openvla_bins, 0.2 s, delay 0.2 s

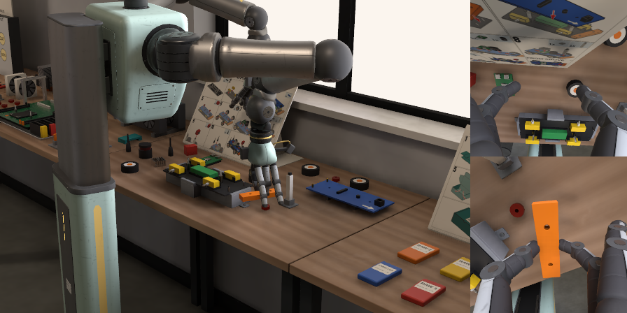R 70 96 2043, 1 95 32, 36 29 -89, 21, tips 0 -20 144, 23 84 143, 0 19 146, -23 84 143. L 76 -140 2418, 1 94 33, 68 24 -69, 75, tips 0 47 144, 23 -103 129, 0 -46 146, -23 -103 129. Base. Camera 1623, 0 -94 -33

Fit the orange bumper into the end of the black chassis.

110 114 153 127 104 119 12 128 128 128 128 128 128 128 128 128 128 128 128 128 128 128 128 128 128 154 128 128 128 128 128 128 128 128 128 128 128 128 128 128 128
